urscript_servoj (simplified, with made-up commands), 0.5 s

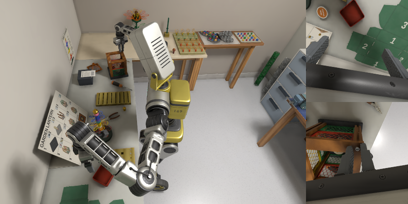R joints 95 80 -90 56 88 -94 -154, 377 -646 988, 0 0 -100, -77 -64 0, 16. L joints 147 79 -118 108 -71 113 -131, 335 396 1140, 0 0 -100, -33 94 0, 110. Torso joints 416. Base. Camera 86 732 1925, -1 -65 -76, -100 -5 5
right: servoj([1.6519, 1.3920, -1.5696, 0.9743, 1.5413, -1.6434, -2.6811])
right: rq_move(219)
left: servoj([2.5729, 1.3773, -2.0676, 1.8783, -1.2413, 1.9762, -2.2793])
left: rq_move(0)
set_torso([0.416])
set_base([0.000, 0.000, 0.0000])

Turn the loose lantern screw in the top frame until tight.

right: servoj([1.6430, 1.3912, -1.5617, 0.9744, 1.5387, -1.6432, -2.1699])
right: rq_move(235)
left: servoj([2.5717, 1.3792, -2.0684, 1.8803, -1.2429, 1.9746, -2.2792])
set_torso([0.417])
set_base([0.000, 0.000, 0.0001])
